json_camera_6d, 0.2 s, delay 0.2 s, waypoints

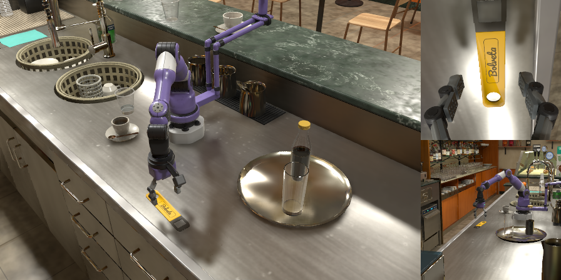R -121 152 1133, 3 82 56, -80 36 -48, 62. Camera 820, -3 -82 -57
{"arm": {"position": [-0.121, 0.152, 1.133], "rotation": [0.600, 0.436, -0.671, -0.800, 0.360, -0.480], "gripper": 0.062}}

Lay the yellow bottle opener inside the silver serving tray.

{"arm": {"position": [-0.121, 0.186, 1.156], "rotation": [0.599, 0.434, -0.673, -0.800, 0.361, -0.479], "gripper": 0.062}}
